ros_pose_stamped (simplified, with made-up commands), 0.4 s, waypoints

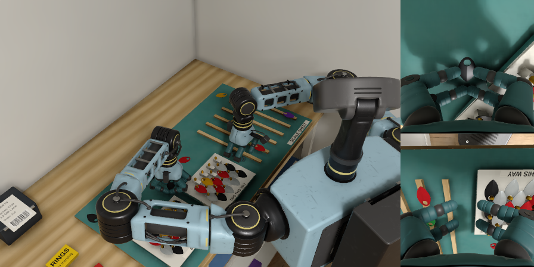R 417 2 49, -5 -2 -100, -42 91 1, 28, tips 19 -22 109, 19 22 109, -19 22 109, -19 -22 109. L 441 253 2, -2 2 -100, -57 -82 0, 17, tips 18 16 108, 19 -17 108, -19 -6 110, -19 7 110. Base. Camera -326 545 1023, 64 -34 -69, -48 -88 -2
right_pose: {position: {x: 0.4170, y: 0.0016, z: 0.0489}, orientation: {x: 0.217, y: -0.976, z: 0.002, w: 0.026}}
right_gripper: {position: 0.0277}
right_thumb: {thumb_x: 0.0186, thumb_y: -0.0218, thumb_z: 0.1091}
right_index: {index_x: 0.0186, index_y: 0.0221, index_z: 0.1093}
right_middle: {middle_x: -0.0186, middle_y: 0.0218, middle_z: 0.1090}
right_ring: {ring_x: -0.0186, ring_y: -0.0220, ring_z: 0.1093}
left_pose: {position: {x: 0.4411, y: 0.2532, z: 0.0024}, orientation: {x: -0.954, y: 0.299, z: 0.014, w: 0.004}}
left_gripper: {position: 0.0165}
left_thumb: {thumb_x: 0.0184, thumb_y: 0.0158, thumb_z: 0.1085}
left_index: {index_x: 0.0186, index_y: -0.0169, index_z: 0.1083}
left_middle: {middle_x: -0.0186, middle_y: -0.0064, middle_z: 0.1096}
left_ring: {ring_x: -0.0186, ring_y: 0.0069, ring_z: 0.1096}
base: {forward: 0.0000, left: 0.0000, turn_left: 0.000}

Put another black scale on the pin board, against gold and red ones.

right_pose: {position: {x: 0.4275, y: -0.0818, z: 0.0472}, orientation: {x: 0.216, y: -0.975, z: 0.007, w: 0.044}}
right_gripper: {position: 0.0278}
right_thumb: {thumb_x: 0.0186, thumb_y: -0.0217, thumb_z: 0.1093}
right_index: {index_x: 0.0186, index_y: 0.0222, index_z: 0.1092}
right_middle: {middle_x: -0.0186, middle_y: 0.0218, middle_z: 0.1089}
right_ring: {ring_x: -0.0186, ring_y: -0.0216, ring_z: 0.1092}
left_pose: {position: {x: 0.4407, y: 0.2526, z: 0.0151}, orientation: {x: -0.954, y: 0.299, z: 0.017, w: 0.006}}
left_gripper: {position: 0.0013}
left_thumb: {thumb_x: 0.0184, thumb_y: 0.0128, thumb_z: 0.1075}
left_index: {index_x: 0.0186, index_y: -0.0118, index_z: 0.1065}
left_middle: {middle_x: -0.0186, middle_y: -0.0036, middle_z: 0.1060}
left_ring: {ring_x: -0.0186, ring_y: 0.0041, ring_z: 0.1060}
base: {forward: 0.0001, left: 0.0000, turn_left: 0.000}
